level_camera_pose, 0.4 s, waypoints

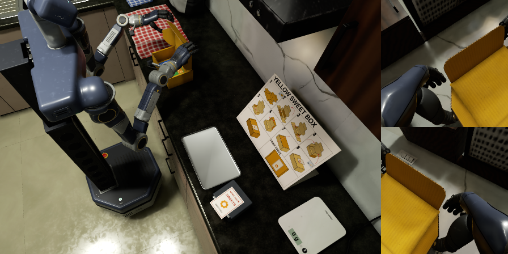R -6 855 983, 52 57 63, 36 -82 45, 70, tips 17 5 124, 21 89 125, 4 90 126, -13 90 122, -27 88 109. L -124 854 1209, 82 57 7, -57 82 -4, 70, tips 17 -5 125, 21 -89 126, 4 -89 125, -13 -90 122, -27 -92 108. Base. Camera 1067, 0 84 54, 100 0 0
R498714496552557563536418545070t500500500i500500500m500500500r500500500l500500500 L469714552582557507443582496070t500500500i500500500m500500500r500500500l500500500 B500500500

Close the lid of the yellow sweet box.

R497715502553557562537418544069t503501500l499504498 L473716548582557508443582495068t502499500m500499500r500501500
